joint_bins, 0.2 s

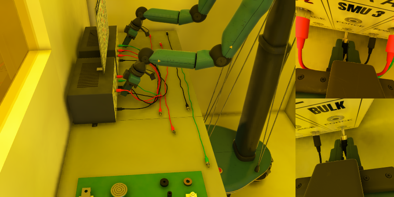R joints 17 17 75 9 -64 -20, 627 -353 59, 50 0 -87, 0 -100 0, 12. L joints -11 14 78 -6 -63 13, 628 129 59, 50 0 -87, 0 -100 0, 12. Torso joints 802. Base. Camera 561 1235 895, -3 -78 -62, -100 6 -2

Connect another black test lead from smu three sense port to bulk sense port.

127 133 121 128 131 129 17 129 133 121 128 130 127 17 128 128 128 128
